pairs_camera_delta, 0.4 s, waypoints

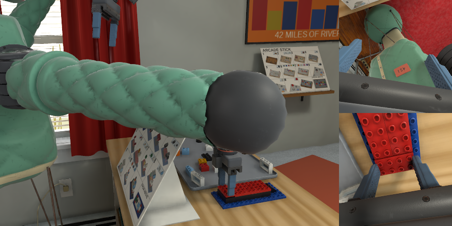R 182 236 973, 2 96 27, 27 25 -93, 56. L -205 -236 965, -7 100 2, -22 1 -98, 110. Base. Camera 1336, -2 -96 -27

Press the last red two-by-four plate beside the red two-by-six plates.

R: position x=+0 y=+13 z=+3 rotation rx=+0.0 ry=-0.1 rz=+0.0 grip=-10 | L: position x=+0 y=+0 z=+0 | base forward=+0 left=+0 turn_left=+0.0
